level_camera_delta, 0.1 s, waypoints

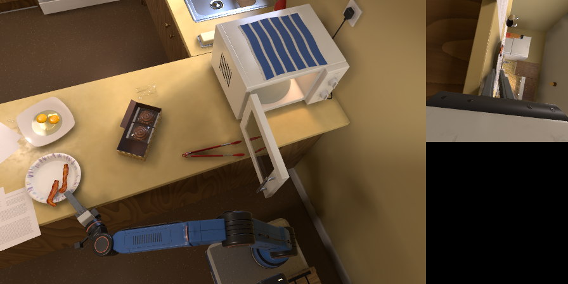R -471 1346 365, -68 14 72, -9 -99 10, 13. Camera 1367, 8 90 42, 100 -9 0

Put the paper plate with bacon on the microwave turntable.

R500501501500500500500
